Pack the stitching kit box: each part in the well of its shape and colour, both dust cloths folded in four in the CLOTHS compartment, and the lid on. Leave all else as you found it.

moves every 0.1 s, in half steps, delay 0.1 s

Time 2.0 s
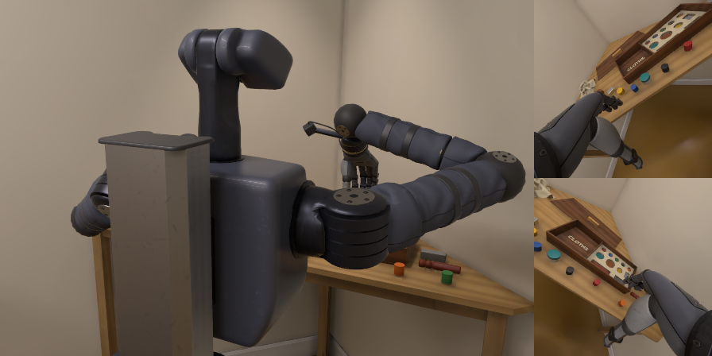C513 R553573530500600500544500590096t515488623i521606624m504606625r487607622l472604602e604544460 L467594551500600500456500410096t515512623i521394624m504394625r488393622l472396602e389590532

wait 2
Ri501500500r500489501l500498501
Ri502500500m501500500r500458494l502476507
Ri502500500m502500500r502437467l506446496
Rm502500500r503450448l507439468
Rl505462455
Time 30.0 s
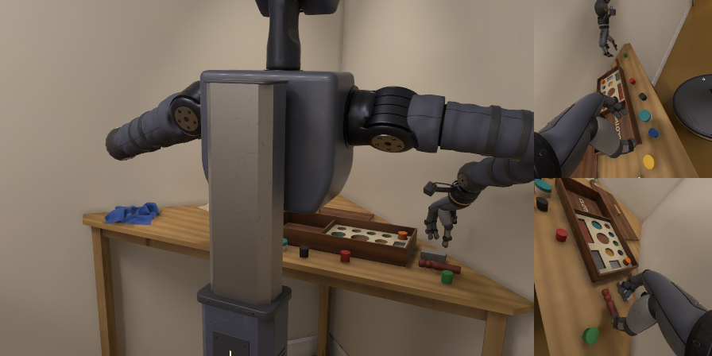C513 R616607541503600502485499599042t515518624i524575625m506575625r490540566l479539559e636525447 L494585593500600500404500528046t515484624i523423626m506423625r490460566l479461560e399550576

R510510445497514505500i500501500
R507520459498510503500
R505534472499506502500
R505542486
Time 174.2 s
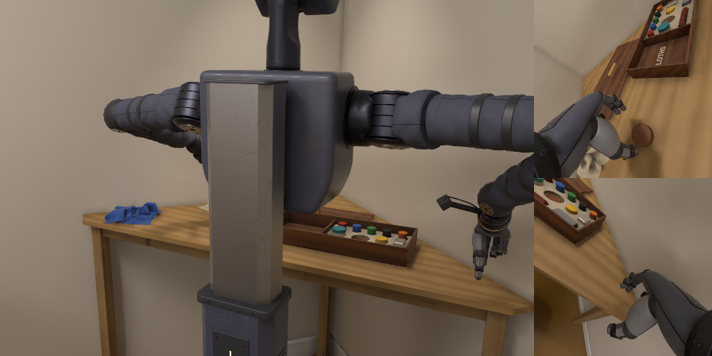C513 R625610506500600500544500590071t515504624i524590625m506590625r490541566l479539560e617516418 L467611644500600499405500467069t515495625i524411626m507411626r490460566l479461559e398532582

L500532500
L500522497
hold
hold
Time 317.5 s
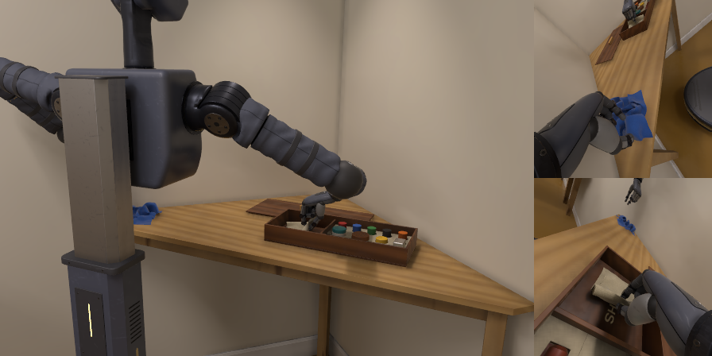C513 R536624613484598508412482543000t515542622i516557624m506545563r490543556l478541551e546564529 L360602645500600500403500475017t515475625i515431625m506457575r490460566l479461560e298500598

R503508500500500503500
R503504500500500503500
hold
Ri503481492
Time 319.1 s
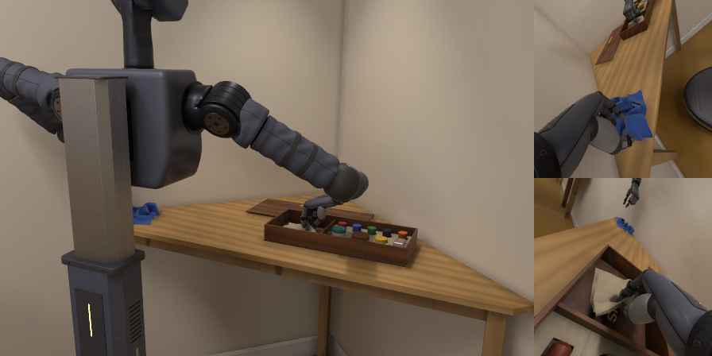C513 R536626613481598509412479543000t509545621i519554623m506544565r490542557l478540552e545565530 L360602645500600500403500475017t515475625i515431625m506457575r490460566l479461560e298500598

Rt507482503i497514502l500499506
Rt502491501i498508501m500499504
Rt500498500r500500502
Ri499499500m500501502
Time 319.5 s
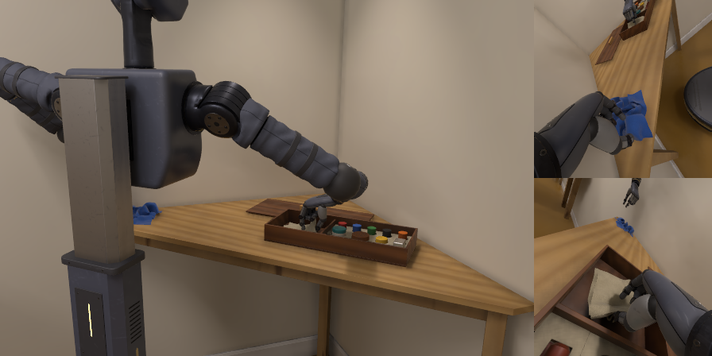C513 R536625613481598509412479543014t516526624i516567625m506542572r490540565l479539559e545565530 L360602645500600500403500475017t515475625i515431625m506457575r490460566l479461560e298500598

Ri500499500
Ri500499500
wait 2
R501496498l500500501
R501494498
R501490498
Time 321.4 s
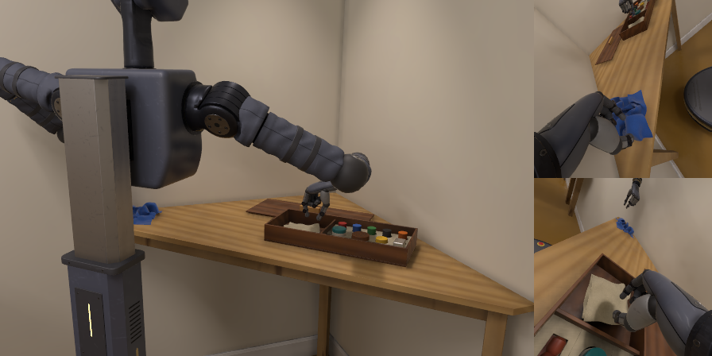C513 R538612612488599506411486543013t515527624i515567626m506543574r490540566l478539560e549558527 L360602645500600500403500475017t515475625i515431625m506457575r490460566l479461560e298500598

R501484498498500496500
R501490498500498497500
R501494498500498497500
hold
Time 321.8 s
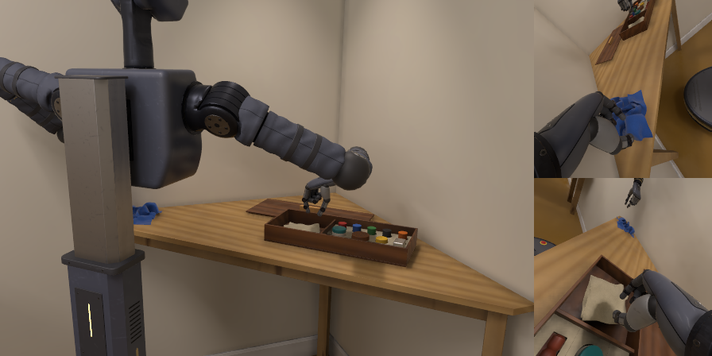C513 R539609612490599505410489543013t515527624i515567626m506543574r490540566l478539560e550557526 L360602645500600500403500475017t515475625i515431625m506457575r490460566l479461560e298500598

R500498500
hold
hold
R496498502 L500498500
R489496502498502499500t500499500 L500496500
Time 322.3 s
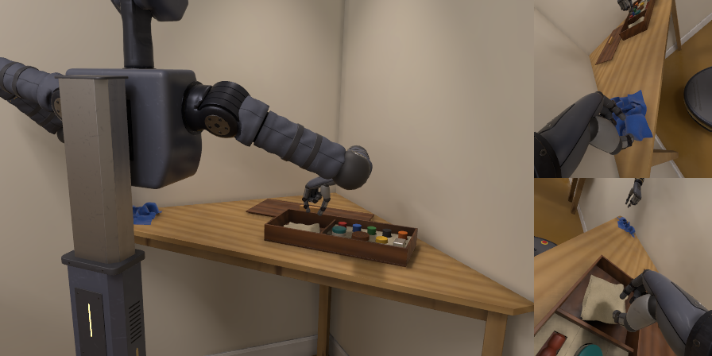C513 R538609612491599505410489543013t515527624i515567626m506543574r490540566l478539560e550557526 L360602645500600500403500475017t515475625i515431625m506457575r490460566l479461560e298500598

R479492505 L500494500
R470488508498502496500i500501500 L500494500
R457484511497502493500t500499500 L500490500
R449480513497502493500t500499500i500502500 L500488500
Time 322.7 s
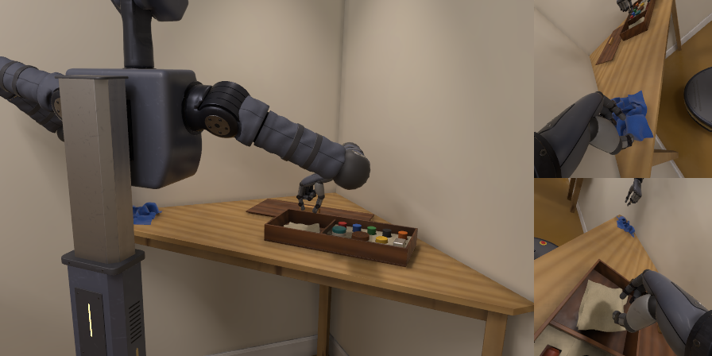C513 R532607614494600503411493544014t515526624i515567626m506543574r490540566l478539560e550557527 L360600645500600500403500475017t515475625i515431625m506457575r490460566l479461560e298499598

R445480515496504495500t500499500e502494511 L500488500
R443480514496504495500t500498500 L500488500
R443482514496502495500t500499500 L498486499
R445488512498502496500 L498488499
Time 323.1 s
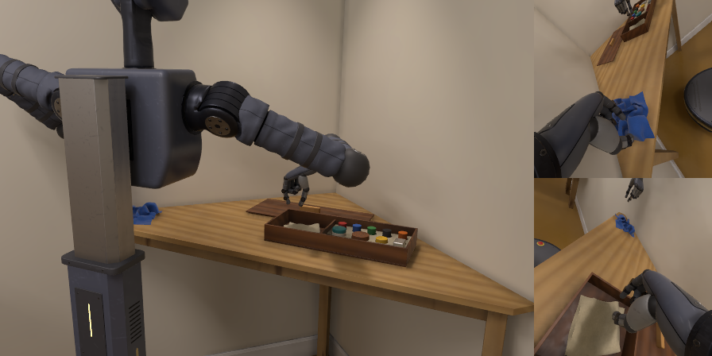C513 R520603617498600500411498546016t515525624i515569626m506543574r490540566l478539560e550556530 L360598645499600500403500475017t515475625i515431625m506457575r490460566l479461560e298497596

R445492512500502497500 L498490499
R443494511 L498490499
R442498513 L497490500
R442500513500498500500 L497490500
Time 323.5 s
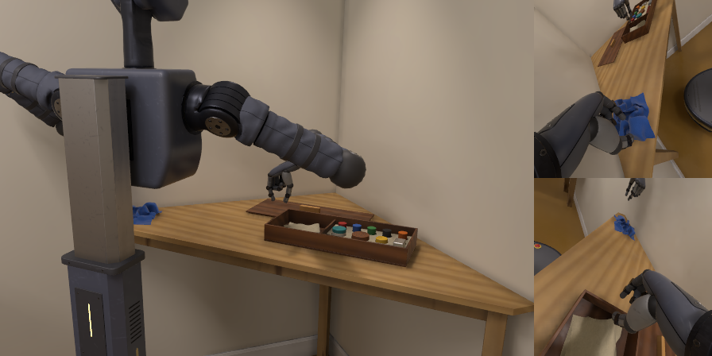C513 R507601619500600500412500547016t515525624i515569626m506543574r490540566l478539560e548559535 L359595645500600500403500475017t515475625i515431625m506457575r490460566l479461560e298495595

R441500510 L497490500
R441500510 L498490499
R443500511 L497490498
R443500511 L497490498
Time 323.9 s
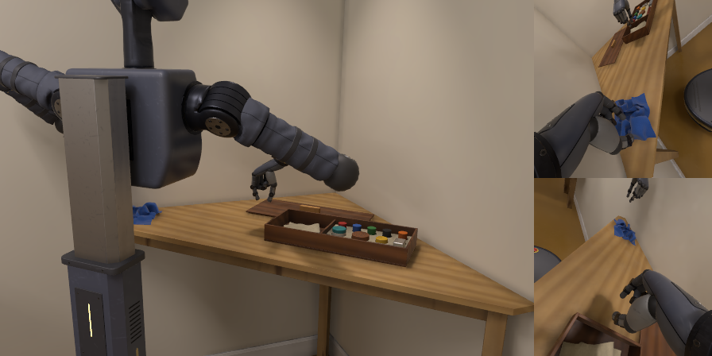C513 R496601622500600500411500546016t515525624i515569626m506543574r490540566l478539560e546561539 L359593645500600500403500475017t515475625i515431625m506457575r490460566l479461560e298494594

R440500511 L497490500
R440500511 L497490500
R443502511500498500500 L497490500
R443500511 L498490499
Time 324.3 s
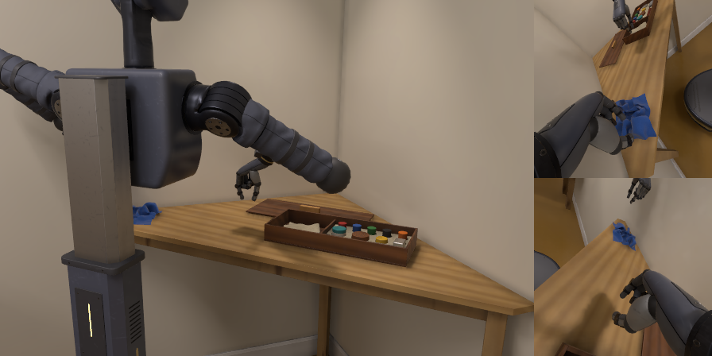C513 R483602624500600500411500546016t515525624i515569626m506543574r490540566l478539560e542565546 L358591645499600500403500475017t515475625i515431625m506457575r490460566l479461560e298493593

R441500510 L497490498
R441500510 L497490498
R443500511 L497490500
R443502511 L497490500
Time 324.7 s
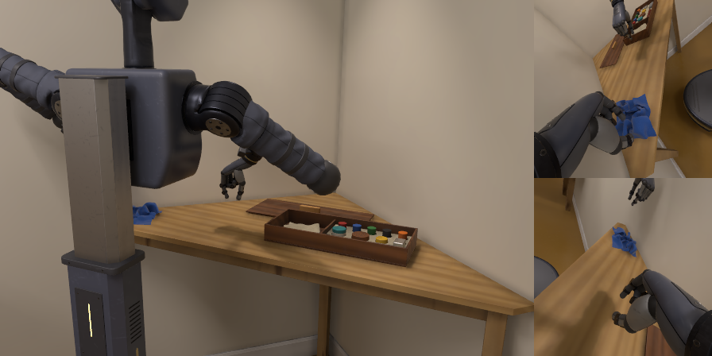C513 R470602627500600500411500545016t515525624i515569626m506543574r490540566l478539560e537568553 L358589644499600500403499476017t515475625i515431625m506457575r490460566l479461560e298492591

R442502513 L497490500
R441500510502498501500 L498490499
R441500510 L498490499
R443500511e470504535 L497490498
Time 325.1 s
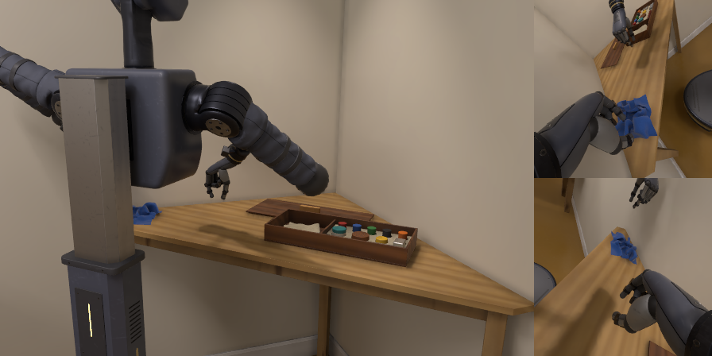C513 R456602630500600500411500545016t515525624i515569626m506543574r490540566l478539560e529572563 L357587644500600500403500475017t515475625i515431625m506457575r490460566l479461560e298490590

R443500511500500500500 L496490499
R443500511 L497490500e497504490
R443500511 L497490500
R441500510 L498492499
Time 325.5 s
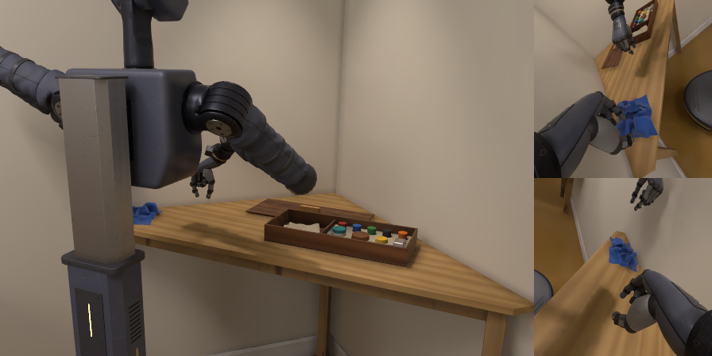C513 R443602632500600500410500545016t515525624i515569626m506543574r490540566l478539560e521573570 L356584644499600500403500475017t515475625i515431625m506457575r490460566l479461560e298490587

R442502513 L498492499
R443502511500498500500 L498492499
R443504511 L497492500
R443506511 L498494499
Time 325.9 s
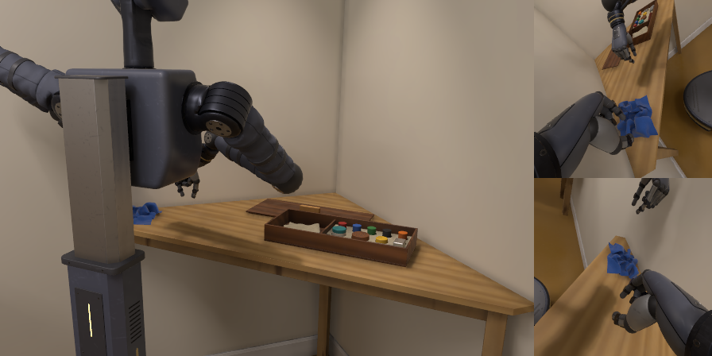C513 R430603635500600500410500544016t515525624i515569626m506543574r490540566l478539560e511574577 L356583644499600500403499475017t515475625i515431625m506457575r490460566l479461560e298489586

R443508511 L498496499
R443510514
R443512514
R445514512
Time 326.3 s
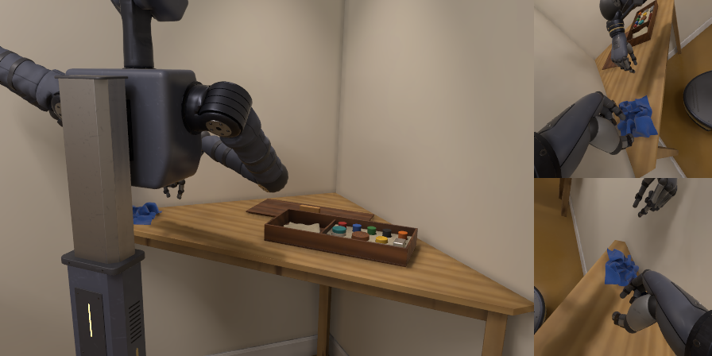C513 R419605638500600500410500544016t515525624i515569626m506543574r490540566l478539560e504574581 L356582644499600500403499475017t515475625i515431625m506457575r490460566l479461560e298489586

R445514512
R443512511e461488524
R443512511e470472532
R446514513e473464535
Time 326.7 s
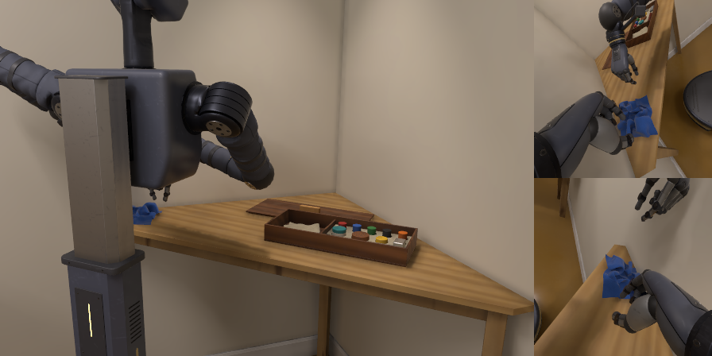C513 R405608641500600500410500544016t515525624i515569626m506543574r490540566l478539560e492571588 L356582644499600500403499475017t515475625i515431625m506457575r490460566l479461560e298489586

R449516513e471468531
R453520511e468474524
R463528508e473480517
R471534506e476486513
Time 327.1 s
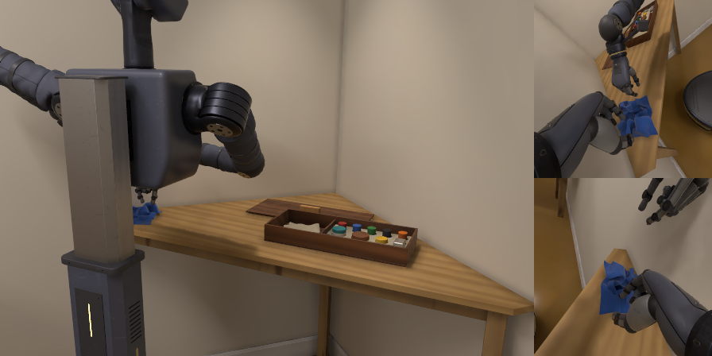C513 R395612643500600500410500544016t515525624i515569626m506543574r490540566l478539560e487566593 L356582644499600500403499475017t515475625i515431625m506457575r490460566l479461560e298489586

R482536504e482496504
R492534504
R497524500
R500514500
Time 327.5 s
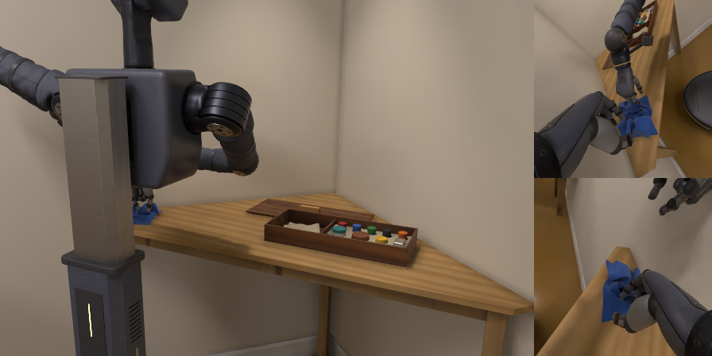C513 R392620644500600500410500544016t515525624i515569626m506543574r490540566l478539560e482565594 L356582644499600500403499475017t515475625i515431625m506457575r490460566l479461560e298489586

R500506500
hold
hold
R500502500
R501504498
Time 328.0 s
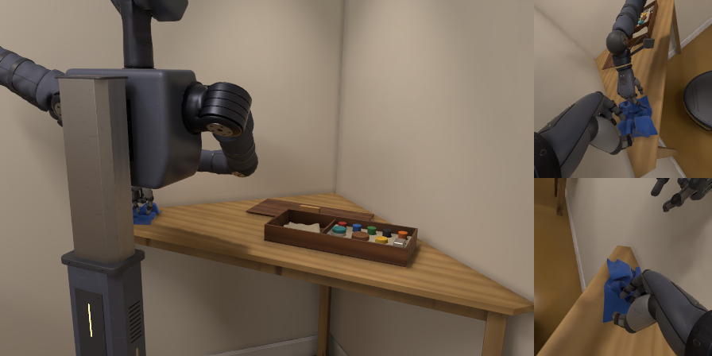C513 R392621644500600500410500544016t515525624i515569626m506543574r490540566l478539560e482566594 L356582644500600500403499475017t515475625i515431625m506457575r490460566l479461560e298489586

R501506498
R502510501
R502512501
R500512500
